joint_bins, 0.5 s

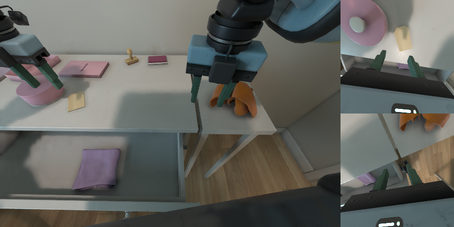R joints 141 35 -78 116 110 -102 105, 423 -124 944, 1 1 -100, -35 -94 -1, 50. L joints 136 48 -82 88 -83 107 -149, 567 303 920, -1 1 -100, -20 -98 -1, 60. Torso joints 257. Base. Head -8 52. Camera 234 -11 1149, 61 -8 -79, -14 -99 0

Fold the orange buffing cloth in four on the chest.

128 127 128 127 128 128 128 116 128 128 128 127 128 128 127 139 128 122 86 99 128 128
